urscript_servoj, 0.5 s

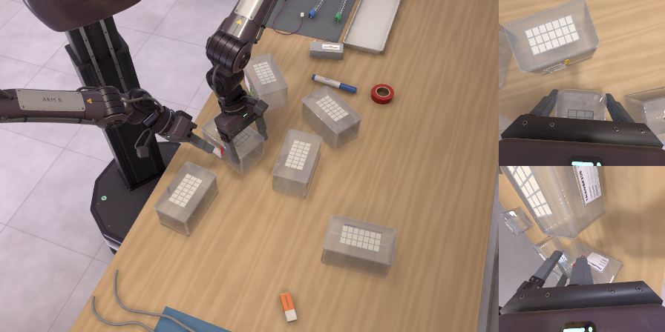R joints 76 22 -127 107 1 -37 29, 419 91 72, 46 57 -68, -74 -18 -65, 0. L joints 88 39 -118 106 -58 -27 -12, 476 178 76, 30 7 -95, 24 -97 0, 89. Torso joints 852. Camera 1125 -187 1032, -51 28 -81, 53 85 -4
servoj([1.3319, 0.3844, -2.2093, 1.8649, 0.0146, -0.6480, 0.5022]) # right
rq_move(255) # right
servoj([1.5353, 0.6857, -2.0573, 1.8558, -1.0158, -0.4794, -0.2182]) # left
rq_move(48) # left
set_torso([0.852])

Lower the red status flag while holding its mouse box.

servoj([1.3170, 0.3577, -2.1929, 1.8448, -0.0005, -0.6582, 0.5118]) # right
rq_move(254) # right
servoj([1.5354, 0.6862, -2.0566, 1.8557, -1.0161, -0.4785, -0.2184]) # left
rq_move(74) # left
